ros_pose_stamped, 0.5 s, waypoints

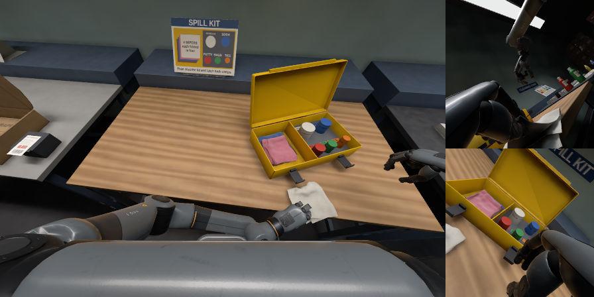R 346 -600 189, -1 0 -100, 95 31 -1, 31, tips 17 23 124, 26 71 125, 6 71 125, -13 40 67. L 250 -320 45, 39 -73 -56, -26 49 -83, 0, tips 16 -38 125, 24 -51 125, 6 -51 126, -13 -40 58. Base. Head 0 55. Camera 122 0 655, 57 0 -82, 0 -100 0
right_pose: {position: {x: 0.3464, y: -0.6004, z: 0.1889}, orientation: {x: -0.587, y: -0.809, z: 0.003, w: 0.001}}
right_gripper: {position: 0.0313}
right_thumb: {thumb_x: 0.0169, thumb_y: 0.0230, thumb_z: 0.1241}
right_index: {index_x: 0.0257, index_y: 0.0709, index_z: 0.1247}
right_middle: {middle_x: 0.0056, middle_y: 0.0707, middle_z: 0.1249}
right_ring: {ring_x: -0.0131, ring_y: 0.0399, ring_z: 0.0669}
left_pose: {position: {x: 0.2504, y: -0.3203, z: 0.0454}, orientation: {x: -0.216, y: 0.856, z: -0.455, w: 0.115}}
left_gripper: {position: 0.0000}
left_thumb: {thumb_x: 0.0163, thumb_y: -0.0377, thumb_z: 0.1249}
left_index: {index_x: 0.0238, index_y: -0.0511, index_z: 0.1251}
left_middle: {middle_x: 0.0056, middle_y: -0.0509, middle_z: 0.1258}
left_ring: {ring_x: -0.0133, ring_y: -0.0403, ring_z: 0.0583}
base: {forward: 0.0000, left: 0.0000, turn_left: 0.000}
head: {pan: 0.001, tilt: 0.961}

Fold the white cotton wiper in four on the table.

right_gripper: {position: 0.0312}
right_thumb: {thumb_x: 0.0168, thumb_y: 0.0229, thumb_z: 0.1234}
right_index: {index_x: 0.0256, index_y: 0.0710, index_z: 0.1249}
right_middle: {middle_x: 0.0056, middle_y: 0.0702, middle_z: 0.1243}
right_ring: {ring_x: -0.0131, ring_y: 0.0404, ring_z: 0.0669}
left_pose: {position: {x: 0.2567, y: -0.3252, z: 0.0721}, orientation: {x: -0.216, y: 0.856, z: -0.455, w: 0.114}}
left_thumb: {thumb_x: 0.0193, thumb_y: -0.0605, thumb_z: 0.1169}
left_index: {index_x: 0.0229, index_y: -0.0395, index_z: 0.1206}
left_middle: {middle_x: 0.0056, middle_y: -0.0393, middle_z: 0.1196}
left_ring: {ring_x: -0.0133, ring_y: -0.0419, ring_z: 0.0568}
